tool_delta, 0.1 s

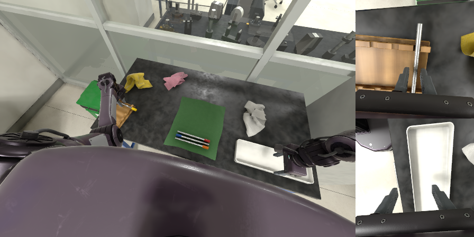R 445 625 100, 0 100 0, 29 0 96, 71. L -362 722 494, 0 100 0, 44 0 90, 23. Base. Head 15 62. Camera 1558, 0 88 47, 100 0 0

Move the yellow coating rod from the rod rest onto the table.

R500500500 L500500506500500500500 B500500500
